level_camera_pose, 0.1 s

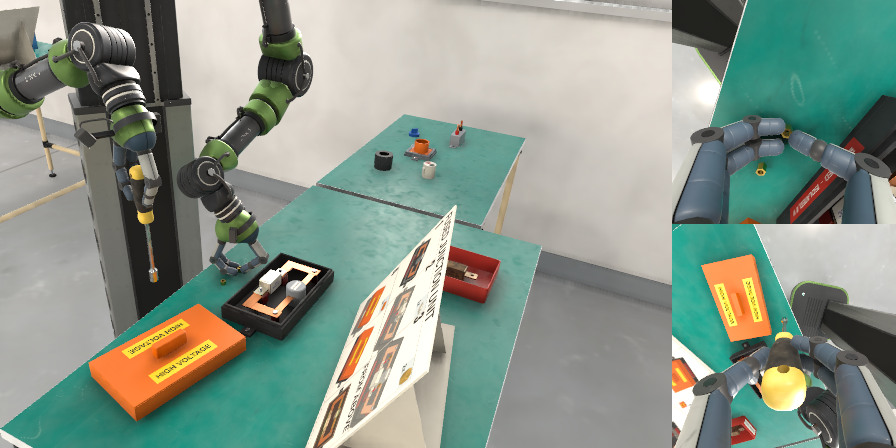R -305 419 811, 0 100 0, -70 0 71, 22, tips 0 -21 145, 12 16 146, -12 20 145. L -175 686 974, 0 100 0, 100 0 -7, 3, tips 0 13 128, 12 -8 131, -12 -7 130. Base. Camera 685, 3 49 87, 100 -6 0
R424605453500600500430500571022t500500500i500500500m500500500 L456671494500600500600500493003t500500500i500500500m500500500 B500500500

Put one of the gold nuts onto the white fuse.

R424605453500600500430500571007t500528487i500478490m500478491 L456671494500600500600500493000t500497499i500503498
